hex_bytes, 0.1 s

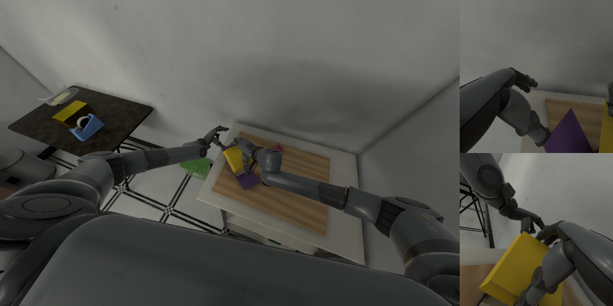R 41 626 401, -24 95 21, -47 -30 83, 96, tips 18 -25 116, 28 99 123, 6 99 123, -17 98 121. L -25 678 537, 77 61 17, -3 29 -96, 96, tips 17 13 122, 29 -106 123, 6 -107 124, -13 -40 66. Base. Camera 1600, 0 84 55, 100 0 0

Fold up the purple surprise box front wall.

80080080080080080009E800800800800800800800800800800800800840843807800800800000800800800800800800800800800800800800800800800
